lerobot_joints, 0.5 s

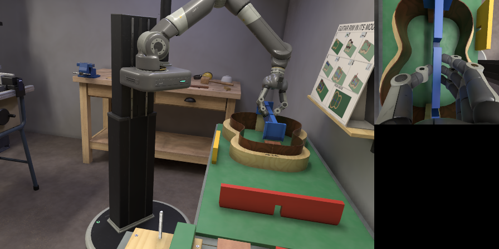R joints -74 46 -32 96 -14 61 172, 479 350 1020, 17 -35 -92, -80 -60 8, 12, tips 0 -19 175, 30 17 178, 0 16 178, -30 16 178. Torso joints 883. Base. Camera 1114 -776 1346, -68 66 -32, 68 73 7
{"j1.pos": -73.8, "j2.pos": 45.8, "j3.pos": -32.4, "j4.pos": 95.8, "j5.pos": -14.2, "j6.pos": 61.1, "j7.pos": 172.1, "grip.pos": 8, "thumb_x.pos": 0.0, "thumb_y.pos": -19.1, "thumb_z.pos": 175.1, "index_x.pos": 30.3, "index_y.pos": 16.5, "index_z.pos": 177.6, "middle_x.pos": 0.0, "middle_y.pos": 16.0, "middle_z.pos": 177.8, "ring_x.pos": -30.3, "ring_y.pos": 15.6, "ring_z.pos": 177.7, "t1.pos": 883.5, "forward.pos": 0.0, "left.pos": 0.0, "turn_left.pos": 0.0}

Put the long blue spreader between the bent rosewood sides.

{"j1.pos": -76.1, "j2.pos": 49.8, "j3.pos": -36.3, "j4.pos": 95.4, "j5.pos": -7.7, "j6.pos": 59.8, "j7.pos": 169.0, "grip.pos": 0, "thumb_x.pos": 0.0, "thumb_y.pos": 5.9, "thumb_z.pos": 163.1, "index_x.pos": 30.3, "index_y.pos": 1.8, "index_z.pos": 171.8, "middle_x.pos": 0.0, "middle_y.pos": 1.1, "middle_z.pos": 171.8, "ring_x.pos": -30.3, "ring_y.pos": 2.6, "ring_z.pos": 172.4, "t1.pos": 884.0, "forward.pos": 0.0, "left.pos": 0.0, "turn_left.pos": 0.0}
